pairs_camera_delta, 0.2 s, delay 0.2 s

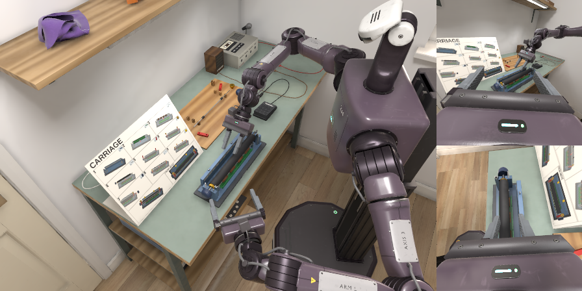R 46 12 1211, -33 93 17, -84 -37 39, 40. L 41 153 885, -24 -65 72, 97 -22 12, 110. Base. Camera 1032, -5 -66 -75

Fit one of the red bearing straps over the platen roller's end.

R: position x=-53 y=-52 z=+55 rotation rx=+7.1 ry=-0.8 rz=-6.7 grip=+28 | L: position x=-1 y=+0 z=+1 rotation rx=-0.1 ry=+0.0 rz=+0.0 | base forward=+0 left=+0 turn_left=+0.0
